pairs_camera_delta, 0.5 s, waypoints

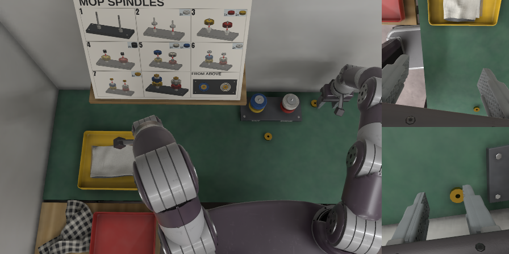R 510 -87 1300, 1 33 94, -100 0 1, 46. L -95 84 1005, 1 33 94, 19 -93 32, 93. Base. Camera 1287, -1 -32 -95

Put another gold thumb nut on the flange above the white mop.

R: position x=-10 y=-12 z=+38 rotation rx=+0.5 ry=+0.2 rz=+0.5 | L: position x=+0 y=+0 z=+0 | base forward=+0 left=+0 turn_left=+0.0
